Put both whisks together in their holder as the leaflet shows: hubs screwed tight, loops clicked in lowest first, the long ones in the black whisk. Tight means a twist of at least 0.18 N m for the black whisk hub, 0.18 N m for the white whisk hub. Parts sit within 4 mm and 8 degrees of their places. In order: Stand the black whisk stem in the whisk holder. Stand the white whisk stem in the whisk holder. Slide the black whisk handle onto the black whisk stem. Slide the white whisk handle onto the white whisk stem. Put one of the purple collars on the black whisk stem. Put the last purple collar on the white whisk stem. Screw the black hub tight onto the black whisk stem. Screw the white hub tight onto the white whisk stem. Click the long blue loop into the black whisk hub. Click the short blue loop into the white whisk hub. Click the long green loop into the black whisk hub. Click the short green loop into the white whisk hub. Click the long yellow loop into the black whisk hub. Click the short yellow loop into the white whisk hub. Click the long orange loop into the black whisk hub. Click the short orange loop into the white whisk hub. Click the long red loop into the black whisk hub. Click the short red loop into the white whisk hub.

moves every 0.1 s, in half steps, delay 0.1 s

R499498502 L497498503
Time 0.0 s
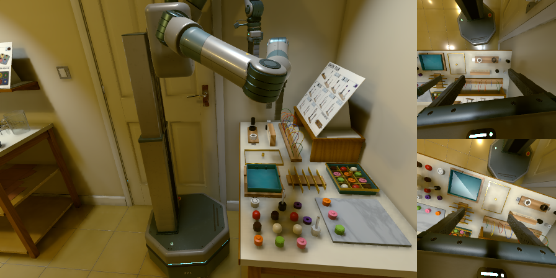C527 R566594491500600500497500600128e536538412 L556558569500600500497500600128e530420610

B500500498
B499498493
B498497485
R496498499 B498495477
B497493469
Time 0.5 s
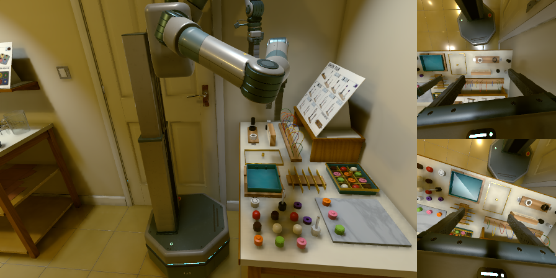C527 R565594488500600500499500600128e533538410 L556558567500600500499500600128e530420608

B496491462
B495490455
B495489449
B494488443
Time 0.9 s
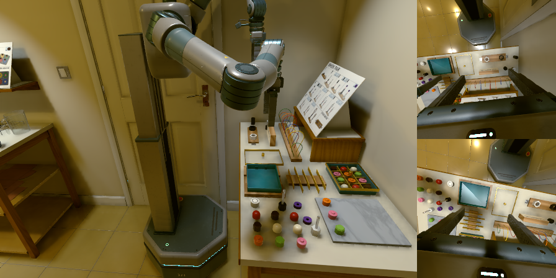C527 R556594472500600500510500600128e517538398 L556558551500600500510500600128e535420595

B493487437
B492486431
B492484426
B492483422
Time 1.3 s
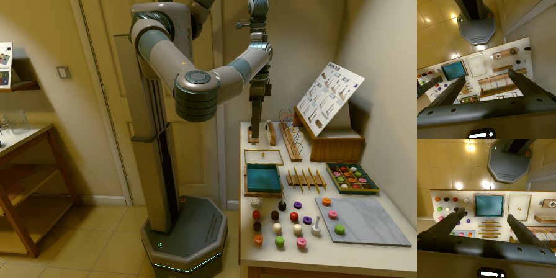C527 R539594449500600500527500596128e486538383 L553558527500600500527500596128e539420574

B491483419
B490482416
B490482414
B491482413
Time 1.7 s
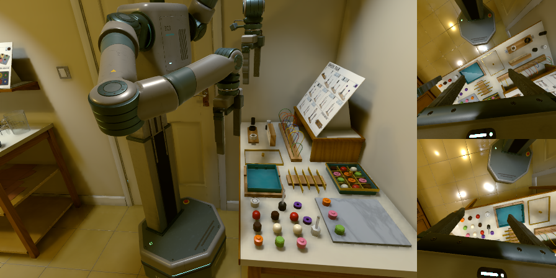C527 R510594423500600501549500587128e444538371 L541558496500600500549500587128e539420545

B490482413
B490481413
B490481413
B491482414
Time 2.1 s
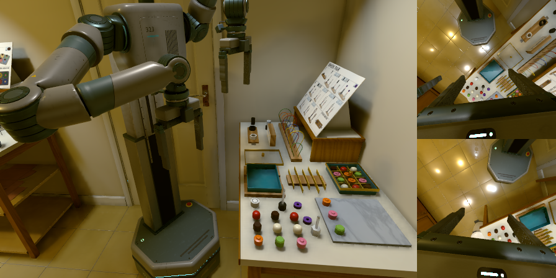C527 R473594404500600501569499572128e396538370 L521558467500600500569500572128e532420514

B491483416
B491483420
B491483423
B492484428
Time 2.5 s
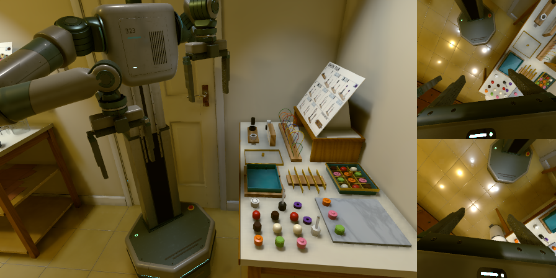C527 R433594395500600501584499554128e351538381 L496558444500600500584500554128e517420488

B493486432
L502500502 B494487437
B494488443
B494489450
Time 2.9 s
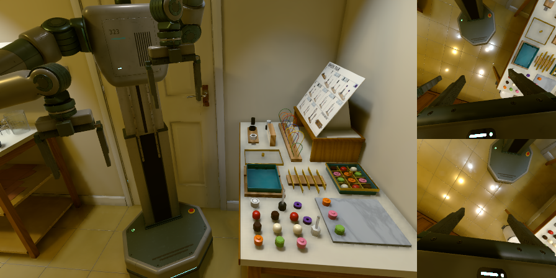C527 R400594395501600500593499536128e317538397 L471558430500600500593500536128e501420469

B495491456
B496492463
B497494471
B498495478
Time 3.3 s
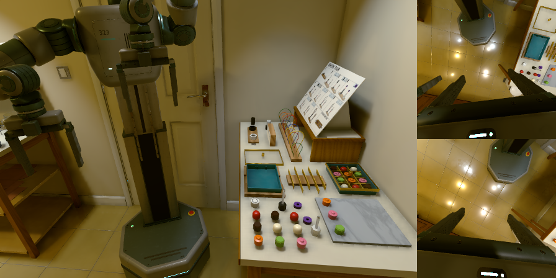C527 R379594399501600500597499523128e296538412 L454558424500600500597500523128e489420458

B499497486
B500499494
hold
hold
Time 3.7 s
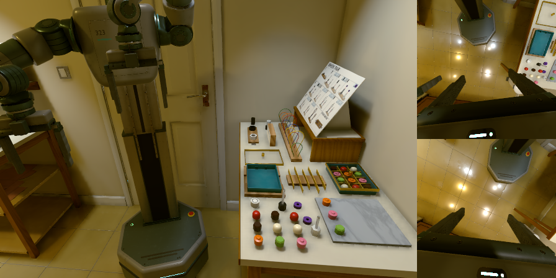C527 R372594401501600500598499519128e290538417 L447558422500600500598500519128e484420455

hold
hold
hold
hold
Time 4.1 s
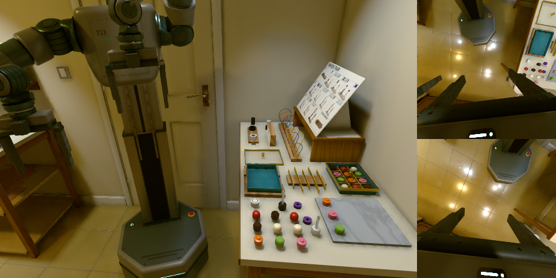C527 R372593401500600500598500519128e290538417 L448558422500600500598500519128e484420455

hold
hold
hold
R502502502 L502504504
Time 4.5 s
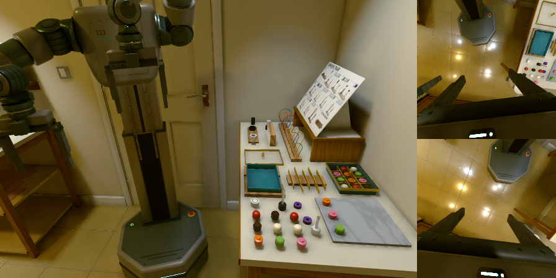C527 R372594400500600500598500519128e290538417 L448558422500600500598500519128e484420455

R500512502e500516500 L500514504e502518496
R500526504e500530500 L500526504e502534496
R500540504e502544500 L502540502e504548498
R502550502e502552500 L502550502e501554494
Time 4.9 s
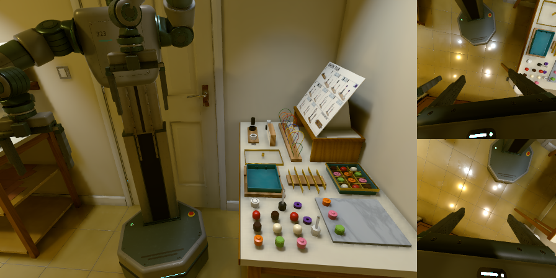C527 R372596401500600500598500519128e290540418 L448560423500600500598500519128e484422455

R502560502e502556500 L502560502e497560488
R502560502e502556502 L502560504e497560488
R502556504e502554500 L502556504e499558492
R502550502e502552500 L502552504e502556496
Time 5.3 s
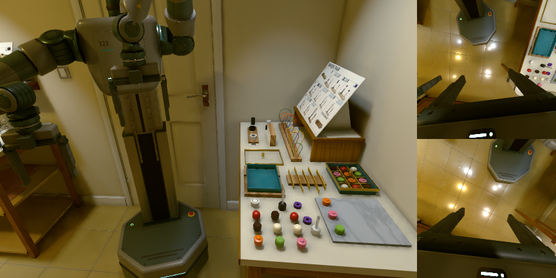C527 R372606400500600500598500519128e290549418 L448570422500600500598500519128e483432454

R502548504e502552500 L502550504e502556496
R502546502e502550500 L502548502e504554496
R500544502e502550500 L502546502e504552496
R500546502e502550500 L500548502e504554496
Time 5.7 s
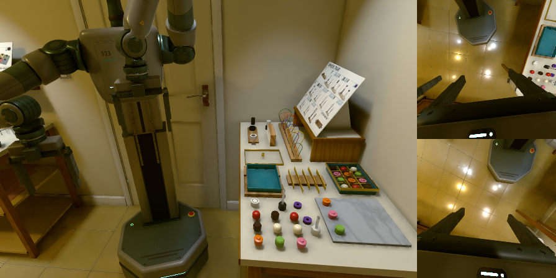C527 R372615401500600500598500519128e290558418 L448579423500600500598500519128e483441454

R500550504e502552500 L500550502e502556496
R502552504e502552498 L500550504e502556496
R502550502e502552498 L502550504e504556496
R502546502e502550498 L502548504e504554498
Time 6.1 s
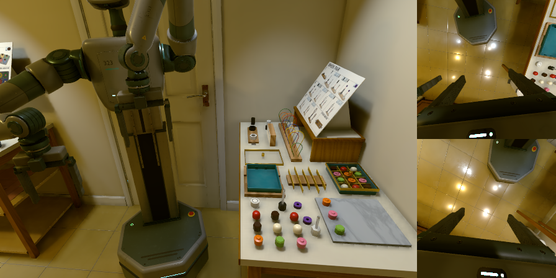C527 R372624401500600500598500519128e290567418 L448588422500600500598500519128e483450454

R502548502e502552498 L502550502e504556496
R502550502e502552500 L502550502e502556496
R500550502e502552500 L502550502e504556496
R500548502e502552500 L502548502e504554498
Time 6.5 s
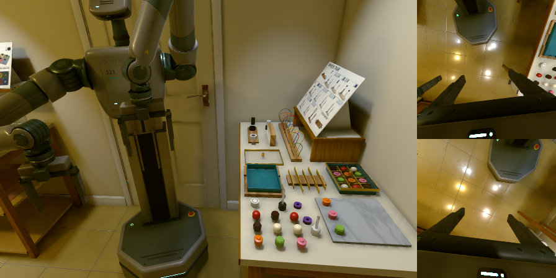C527 R372633400500600500598500519128e290576418 L448597422500600500598500519128e483459454

R500542504e502550498 L500544504e506552499
R502532504e502544496 L500534504e510546505
R502518502 L502520504e508532503
hold
